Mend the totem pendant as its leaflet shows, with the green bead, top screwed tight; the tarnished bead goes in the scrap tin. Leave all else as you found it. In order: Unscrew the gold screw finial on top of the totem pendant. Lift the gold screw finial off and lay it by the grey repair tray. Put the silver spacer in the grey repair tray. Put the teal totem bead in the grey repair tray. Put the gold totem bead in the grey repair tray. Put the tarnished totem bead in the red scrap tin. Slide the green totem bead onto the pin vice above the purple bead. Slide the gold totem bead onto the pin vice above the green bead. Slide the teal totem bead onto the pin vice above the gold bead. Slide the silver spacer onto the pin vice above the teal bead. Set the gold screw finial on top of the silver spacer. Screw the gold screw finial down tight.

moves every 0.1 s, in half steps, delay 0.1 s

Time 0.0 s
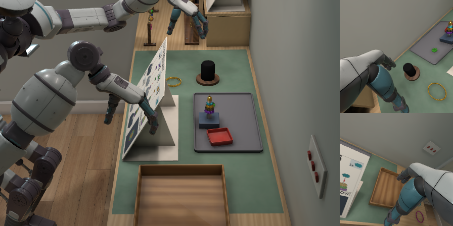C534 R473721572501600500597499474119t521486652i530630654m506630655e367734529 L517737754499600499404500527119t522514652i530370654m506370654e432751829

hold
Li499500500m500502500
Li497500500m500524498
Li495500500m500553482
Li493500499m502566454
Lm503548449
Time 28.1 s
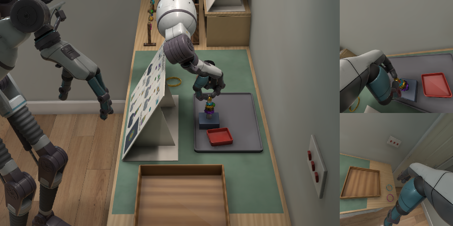C534 R449678535501600500585499448119t521486652i530630654m506630655e331685526 L535756656500600497424498434001t523458633i527428635m509444579e496669751

L497504495506384501500e500476383
L498504494506408501500e495458403
L501502494504438502500e495476437
L503502498503468501500
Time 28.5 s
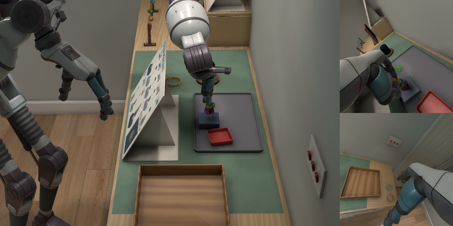C534 R449679535501600500585499448119t521486652i530630654m506630655e331686526 L534756655501600499488499401001t524457633i527428635m509444579e496666731

L503504501
hold
L503504501501502502500
hold
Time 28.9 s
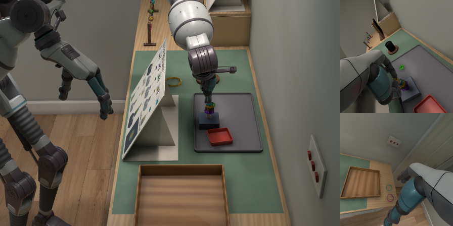C534 R449678535501600500585499448119t521486652i530630654m506630655e330685526 L534756655501600500497500400001t524457633i527427636m509444579e496665727

hold
L502502499500500500500
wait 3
L503502501500502500500t502496498i500504498m500500499
L503504501501504502500t500499499i500501499m500500499
L503504501501506502500t500501500i500499500m500500501
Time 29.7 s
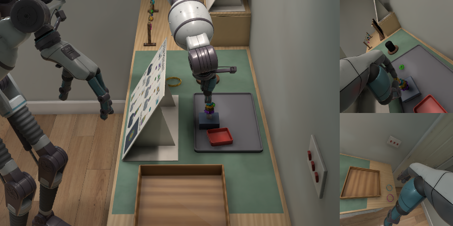C534 R449678535501600500585499448119t521486652i530630654m506630655e330685526 L534756655501600500497500400001t524457633i527427636m509444579e496665727

L503504501500508500500m500500501
L503504501500528500500t500501500i500499500
L502502503500552500500t500502500i500499500
L503502505500584500500t501504500i500496500e499470550
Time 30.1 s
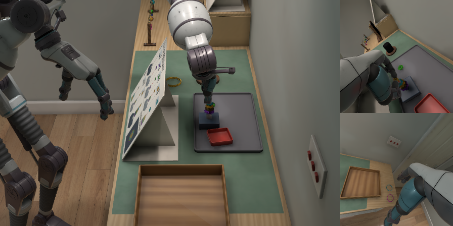C534 R449679535501600500585499448119t521486652i530630654m506630655e330685526 L535756655500600500482500402003t523458633i527426635m509444580e496664730

L503500505500608500500t501504500
L502498503500622500500t501504500e494460590
L502498503499624498500t500501500m500501502
L503498501497624499500t500499501m500501507e486480621
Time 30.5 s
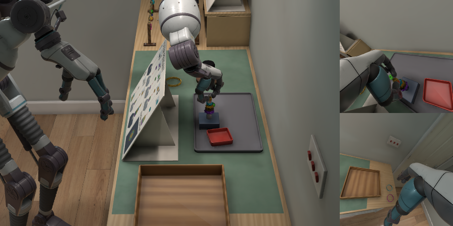C534 R449679535501600500585499448119t521486652i530630654m506630655e330685526 L536756655499600501420500441009t525463633i527422635m509444580e495657746

L504500500497622499500i499500500m500502509e481490625
L504500500497618499500t500499500m500501509
L504498500497612499500m500500506e477504605
L503500501496602500500
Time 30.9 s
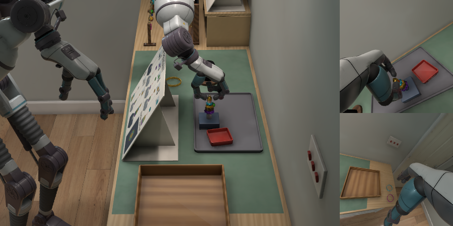C534 R449678535501600500585499448119t521486652i530630654m506630655e330685526 L537756655500600502402500521007t524461633i526422635m509446590e491656768

Re497498499 L502498496497590502500e482488552
L502504499497576502500e487478525
L502498496496564500500m500500501
L503496498497556502500
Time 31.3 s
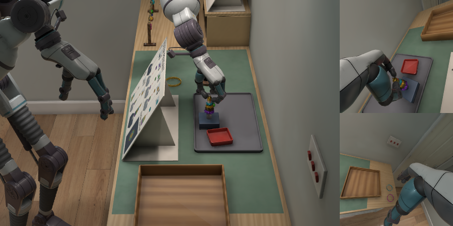C534 R449679535501600500585499448119t521486652i530630654m506630655e330685526 L537757655501600502432499573007t524461633i526422635m509446592e488653774

L503496498497550502500
L505496497497548502500e504544517
L502500499498548501500e503580527
L503502501498550501500e504588524
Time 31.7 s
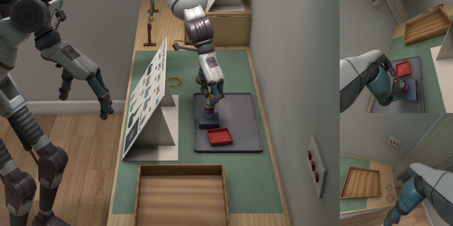C534 R449678535501600500585499448119t521486652i530630654m506630655e330685526 L537756654501600501458500591007t524462633i526422635m509446593e488656776

L502502499499556503500
L502496496499562503500
L498500497501568502500
L498502497500576500500e516544454
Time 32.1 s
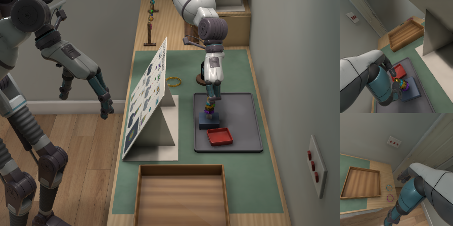C534 R449678535501600500585499448119t521486652i530630654m506630655e330685526 L537756654501600500502500600007t524462633i526422635m509446593e490673775

L500500496501584502500
L498500497501594502500e526530407
L495502496502608503500
L495500496502620503500e522516364
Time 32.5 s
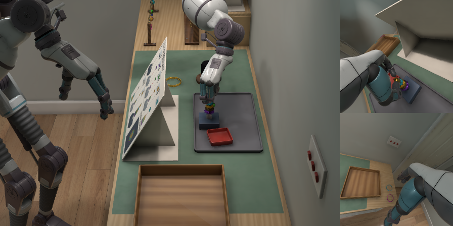C534 R449679535501600500585499448119t521486652i530630654m506630655e330685526 L537756654501600499560500580007t524462633i526422635m509446593e495680760

L495500496504624502500
L495498496504624500500e509488359
L494498499504620500500e502478375
L496496500506620498500
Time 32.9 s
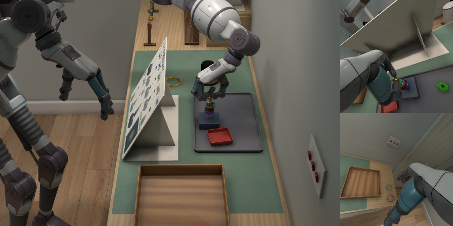C534 R449679535501600500585499448119t521486652i530630654m506630655e330685526 L536757653500600498600500506007t524462633i526422635m509446593e497679734

L495498503506622498500e496480417
L497498502506612498500
L497496502506590498500e497474466
L497500502506560498500
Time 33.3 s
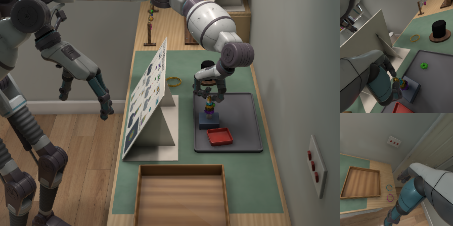C534 R449679535501600500585499448119t521486652i530630654m506630655e330685526 L535756654500600498574499432007t524462633i526422635m509446593e496675723

L498498501503528498500
L501498502502508499500
hold
hold
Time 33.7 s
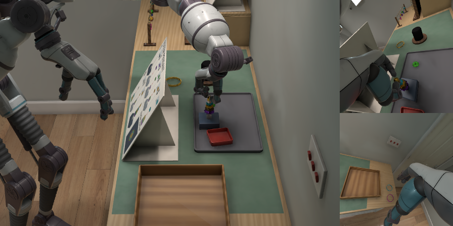C534 R449678535501600500585499448119t521486652i530630654m506630655e330685526 L535756654500600500559500419007t524462633i526422635m509446593e496674723

L501500497502498499500t500497500i501503500
Lt500495500i501505500
L500500500500496500500i501505500
L500500500500496500500i500505500
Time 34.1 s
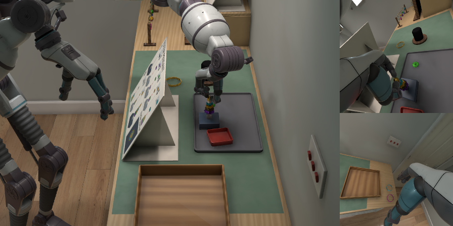C534 R449679535501600500585499448119t521486652i530630654m506630655e330685526 L535756654500600500560500420003t524458633i527425636m509446593e496674722

L500500500500496500500t500501499i500501499
L500502500500496500500t500499498i500502498m500500498
L500502500500496500500m500500496
L502500499500492500500t500496499i500503499
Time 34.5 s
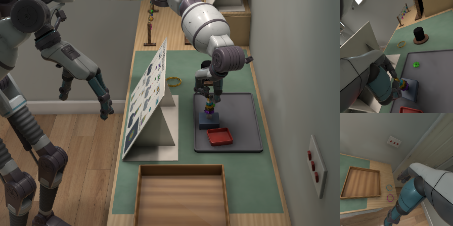C534 R449678535501600500585499448119t521486652i530630654m506630655e330685526 L535756654500600500562500422002t524459632i527427635m509446592e496675722

L502500499500474500500m500500496
L502500499500448500500m500500496e500510504
L502502496500416500500
L504502495497392499500e506516542
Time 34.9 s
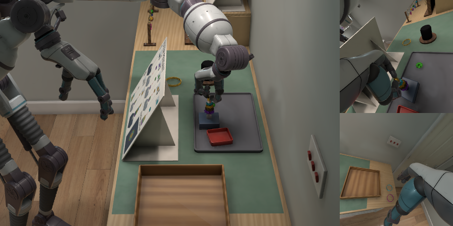C534 R449678535501600500585499448119t521486652i530630654m506630655e330685526 L535756654501600501580500440001t524458633i527427635m509446586e496677724

L504504500497380499500i501504499
L506502501497378499500m500500499e505512599
L506502501497376502500t501497499
L506502501496376500500t501496499m500500498e493500633
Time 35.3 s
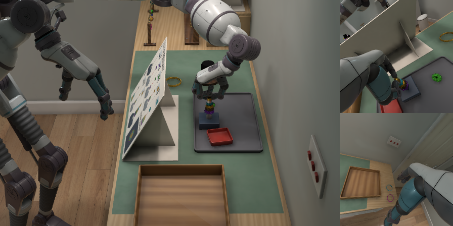C534 R449679535501600500585499448119t521486652i530630654m506630655e330685526 L536756653501600502598498520001t524458633i527428635m509446585e497679741

L507502503496378500500e485490638
L504502502494382499500t501495498i500504498m500499497
L502502503494392499500t501493498i501505498m500499497e476480618
L500502504494404499500e475466597
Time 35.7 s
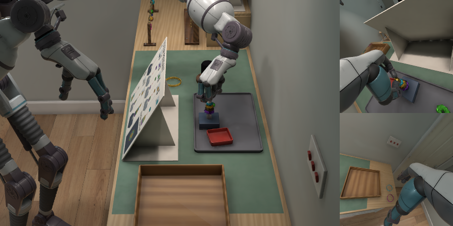C534 R449678535501600500585499448119t521486652i530630654m506630655e330685526 L537756653500600503550498587001t524458633i527428635m509445582e493676766

L499502503494416499500i501505498m500499498
L498504501496424498500e482454550
L498504501496434498500
L497504499496442498500e489446516
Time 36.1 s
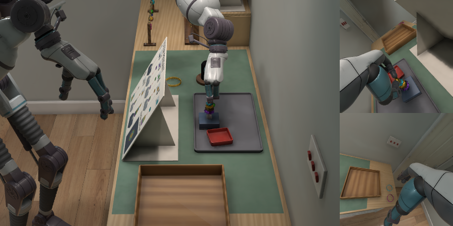C534 R449678535501600500585499448119t521486652i530630654m506630655e330685526 L538756654500600502493498600002t524458633i527428635m509444580e490666776

L497504499497446499500
L497504499499450498500e494466506
Re500504500 L497504499499452498500e496502512
L497504499500448500500e498534516
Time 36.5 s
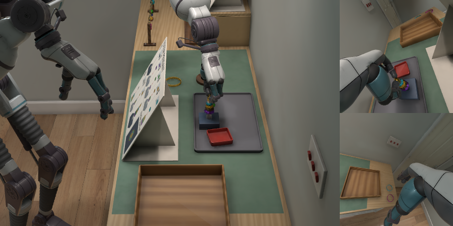C534 R449678535501600500585499448119t521486652i530630654m506630655e330685526 L538756655500600500461500592002t524458633i527428635m509444580e488659777

L497504499502442499500e500542514
L497504499501432497500e504548502
L497504499501420497500
L497504499501408497500
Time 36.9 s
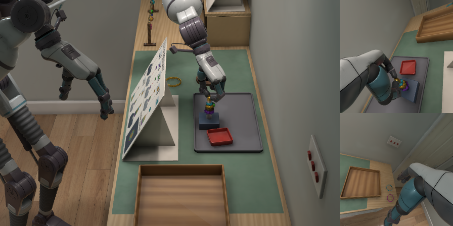C534 R449678535501600500585499448119t521486652i530630654m506630655e331686526 L537756655499600500422499563002t523458633i527428635m509444580e489668779

L496502498502398496500
L496502498503392498500
L496502498502384499500e528508389
L496504498503380498500e526498374
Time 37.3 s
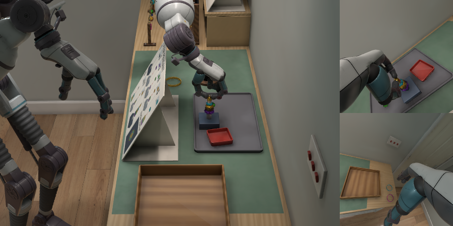C534 R449678535501600500585499448119t521486652i530630654m506630655e331686526 L536756656499600499400499506002t523458633i527428635m509444580e492671769

L497504495504376500500e521500367
L497504495504376500500e514514371
L497504495506376501500e507496371
L498504494506384501500e499458377
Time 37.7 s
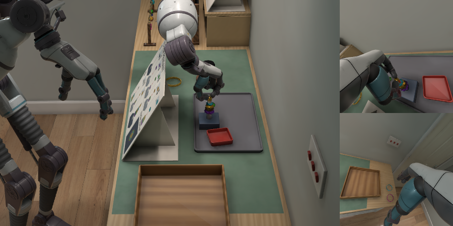C534 R449678535501600500585499448119t521486652i530630654m506630655e330685526 L535756656500600498439498421002t523458633i527428635m509444580e497672741

L500504496506406501500e495454401
L501502497504434502500t503493497m500500499e494466432
L502504499504466502500
hold
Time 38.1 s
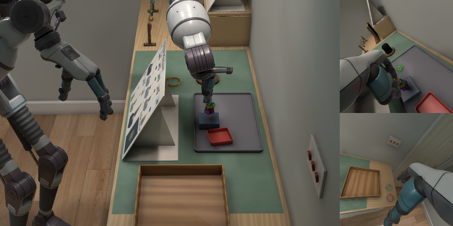C534 R449679535501600500585499448119t521486652i530630654m506630655e331686526 L535756655500600499495500400001t524457633i527427635m509444579e496664727

hold
hold
L502500499500500500500
hold
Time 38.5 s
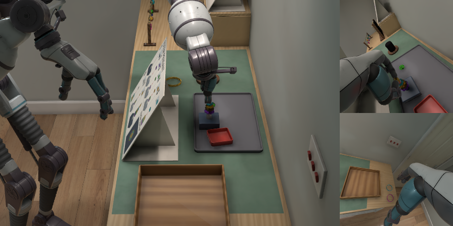C534 R449678535501600500585499448119t521486652i530630654m506630655e331686526 L534756655500600501496501400001t524457633i527427635m509444579e496664726

hold
hold
L503502501500502500500t502495498i501504499
L503504501500504500500t500498499i500502499
L503504501500506500500t500501500i500499500
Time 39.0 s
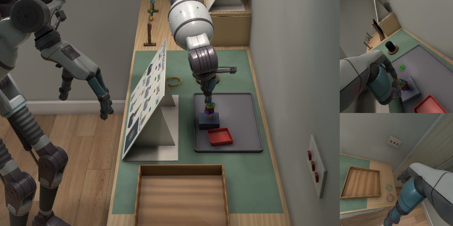C534 R449678535501600500585499448119t521486652i530630654m506630655e331685526 L535756655501600500496500400001t524457633i527427636m509444579e496664726

L503504501501508502500
L503504501501528502500t500502500i500499500
L504502502500552500500i500499500
L503502505500584500500t500504500i499497500e499470550
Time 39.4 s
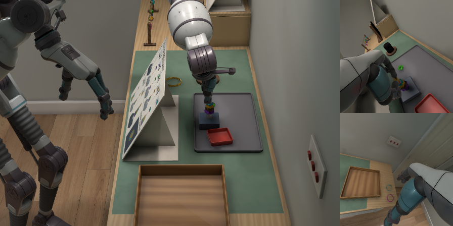C534 R449679535501600500585499448119t521486652i530630654m506630655e331686526 L535756655500600500488500401003t524458633i527426636m509444579e496664727

L503500505500608500500i500496500e497460576
L502500503500620500500t501504500i500497500e494460597
L502500503500624500500t501501500m500501503e491470611
L504498502497624499500t500499500m500502508
